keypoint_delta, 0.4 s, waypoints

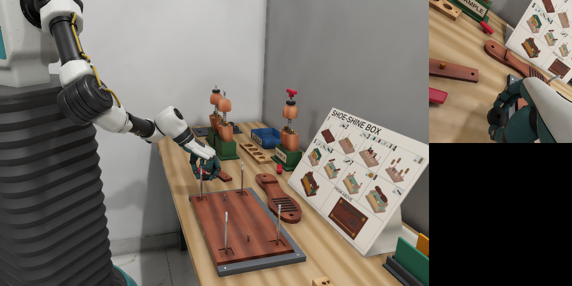R -36 481 1056, 0 100 0, 100 0 -1, 27, tips 15 27 124, 24 69 125, 6 68 125, -10 42 56, -22 42 51. Base. Camera 536, 0 33 94, 100 1 0

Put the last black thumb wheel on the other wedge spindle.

R531461563505496477471500501t502519495i499489498m500492498r500500501l500500500 B500500500
